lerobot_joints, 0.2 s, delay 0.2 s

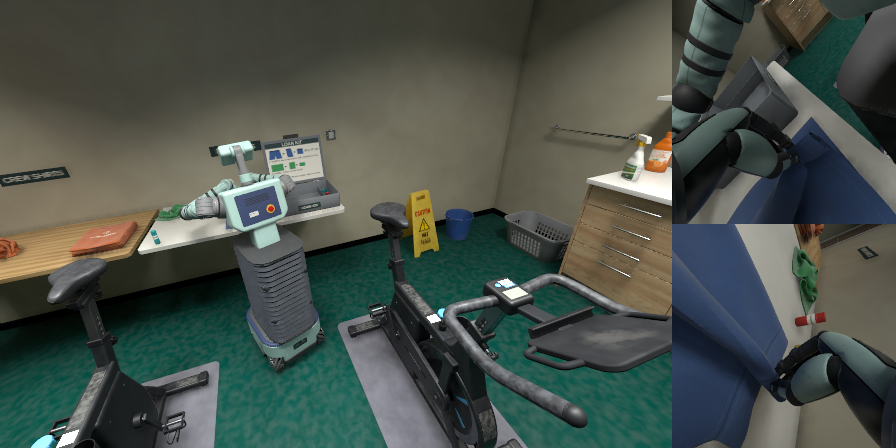R joints 78 45 -53 72 81 -57 -10, 719 -145 61, 39 -18 -90, 51 86 5, 0, tips 12 34 103, 18 47 105, 2 47 105. L joints 77 32 -51 123 111 -88 18, 326 -58 113, -1 -3 -100, 30 95 -4, 0, tips 15 -37 103, 18 -49 106, 3 -42 104. Torso joints 162. Base. Camera -1418 468 822, 73 -51 -46, -60 -80 -8
{"right_j1.pos": 78.1, "right_j2.pos": 45.0, "right_j3.pos": -53.1, "right_j4.pos": 72.0, "right_j5.pos": 81.1, "right_j6.pos": -56.8, "right_j7.pos": -10.1, "right_grip.pos": 0, "right_thumb_x.pos": 11.5, "right_thumb_y.pos": 33.9, "right_thumb_z.pos": 103.3, "right_index_x.pos": 17.6, "right_index_y.pos": 46.6, "right_index_z.pos": 105.2, "right_middle_x.pos": 2.1, "right_middle_y.pos": 46.5, "right_middle_z.pos": 105.4, "left_j1.pos": 77.4, "left_j2.pos": 32.1, "left_j3.pos": -50.7, "left_j4.pos": 123.3, "left_j5.pos": 111.4, "left_j6.pos": -88.2, "left_j7.pos": 18.2, "left_grip.pos": 0, "left_thumb_x.pos": 15.5, "left_thumb_y.pos": -37.4, "left_thumb_z.pos": 102.7, "left_index_x.pos": 18.0, "left_index_y.pos": -48.9, "left_index_z.pos": 105.9, "left_middle_x.pos": 3.1, "left_middle_y.pos": -41.5, "left_middle_z.pos": 103.9, "t1.pos": 161.7, "forward.pos": 0.0, "left.pos": 0.0, "turn_left.pos": 0.0}

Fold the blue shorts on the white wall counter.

{"right_j1.pos": 76.2, "right_j2.pos": 45.9, "right_j3.pos": -52.6, "right_j4.pos": 72.2, "right_j5.pos": 82.0, "right_j6.pos": -55.3, "right_j7.pos": -13.4, "right_grip.pos": 0, "right_thumb_x.pos": 16.8, "right_thumb_y.pos": 63.5, "right_thumb_z.pos": 86.9, "right_index_x.pos": 16.1, "right_index_y.pos": 24.8, "right_index_z.pos": 94.0, "right_middle_x.pos": 4.0, "right_middle_y.pos": 35.4, "right_middle_z.pos": 99.1, "left_j1.pos": 74.3, "left_j2.pos": 26.0, "left_j3.pos": -54.5, "left_j4.pos": 119.9, "left_j5.pos": 104.5, "left_j6.pos": -86.0, "left_j7.pos": 15.2, "left_grip.pos": 0, "left_thumb_x.pos": 17.3, "left_thumb_y.pos": -64.0, "left_thumb_z.pos": 86.6, "left_index_x.pos": 16.3, "left_index_y.pos": -24.7, "left_index_z.pos": 93.5, "left_middle_x.pos": 4.3, "left_middle_y.pos": -32.8, "left_middle_z.pos": 98.8, "t1.pos": 161.7, "forward.pos": -0.1, "left.pos": -0.2, "turn_left.pos": 0.0}
